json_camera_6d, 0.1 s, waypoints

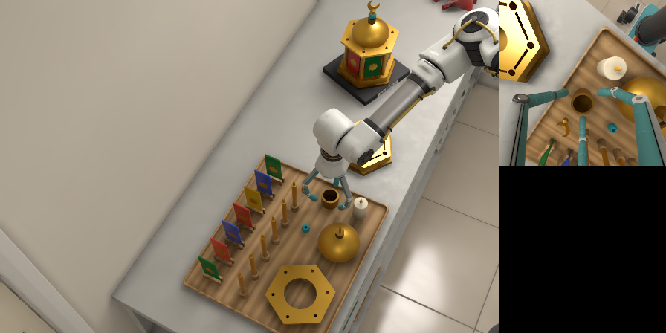R 214 78 1596, 8 55 83, -41 78 -48, 67, tips 0 -39 199, 34 20 200, -34 20 200. Base. Camera 2274, -8 -55 -83
{"arm": {"position": [0.214, 0.078, 1.596], "rotation": [0.910, 0.299, -0.289, -0.407, 0.778, -0.478], "gripper": 0.067, "thumb": [0.000, -0.039, 0.199], "index": [0.034, 0.020, 0.200], "middle": [-0.034, 0.020, 0.200]}, "base": [0.000, 0.000, 0.000]}

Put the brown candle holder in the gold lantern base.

{"arm": {"position": [0.214, 0.078, 1.596], "rotation": [0.908, 0.298, -0.293, -0.410, 0.773, -0.484], "gripper": 0.060, "thumb": [0.000, -0.034, 0.199], "index": [0.030, 0.017, 0.200], "middle": [-0.030, 0.017, 0.200]}, "base": [0.000, 0.001, 0.000]}
